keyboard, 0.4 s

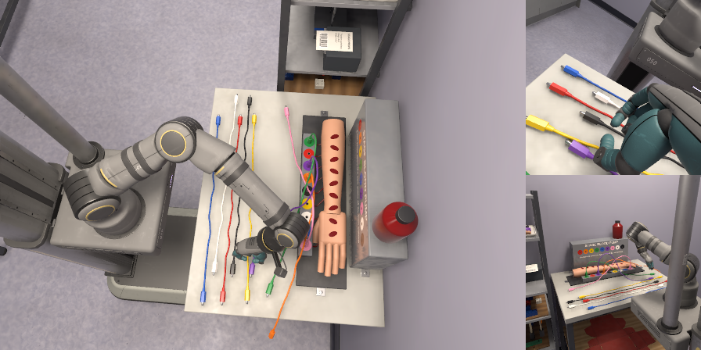R -41 1000 134, 4 96 -27, -97 10 21, 6, tips 15 27 90, 15 53 91, 6 37 62. Base. Camera 1901, -1 94 35, 100 1 0

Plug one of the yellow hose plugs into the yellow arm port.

> a6 f38 s29 k6 q4
